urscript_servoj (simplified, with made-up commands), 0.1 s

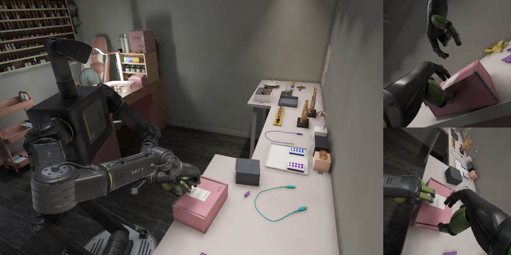R joints 99 55 -110 109 84 -39 7, 492 -168 167, 4 -2 -100, 65 76 1, 51, tips 15 14 124, 24 80 126, 7 80 125, -10 40 66, -21 39 60. L joints 41 10 -95 95 -48 -79 96, 469 -98 82, 76 -16 -63, -62 14 -78, 43, tips 15 -18 124, 24 -76 125, 6 -76 125, -10 -40 66, -21 -39 60. Torso joints 451. Base. Camera 587 -840 774, -9 88 -46, 100 7 -5
right: servoj([1.7215, 0.9540, -1.9175, 1.8945, 1.4684, -0.6810, 0.1155])
right: rq_move(118)
right: set_thumb([0.015, 0.014, 0.124])
right: set_index([0.024, 0.080, 0.126])
right: set_middle([0.007, 0.080, 0.125])
right: set_ring([-0.010, 0.040, 0.066])
right: set_little([-0.021, 0.039, 0.060])
left: servoj([0.7234, 0.1663, -1.6526, 1.6649, -0.8461, -1.3725, 1.6670])
left: rq_move(140)
left: set_thumb([0.015, -0.018, 0.124])
left: set_index([0.024, -0.076, 0.125])
left: set_middle([0.006, -0.076, 0.125])
left: set_ring([-0.010, -0.040, 0.066])
left: set_little([-0.021, -0.039, 0.060])
set_torso([0.451])
set_base([0.000, 0.000, 0.0000])

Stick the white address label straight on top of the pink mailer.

right: servoj([1.7342, 1.0219, -1.9096, 1.9253, 1.5050, -0.6998, 0.0575])
right: rq_move(96)
right: set_thumb([0.015, 0.009, 0.124])
right: set_index([0.024, 0.084, 0.126])
right: set_middle([0.007, 0.084, 0.125])
left: servoj([0.7361, 0.1362, -1.6349, 1.6107, -0.8317, -1.3425, 1.6736])
left: set_little([-0.021, -0.039, 0.059])
set_base([0.000, 0.000, -0.0002])
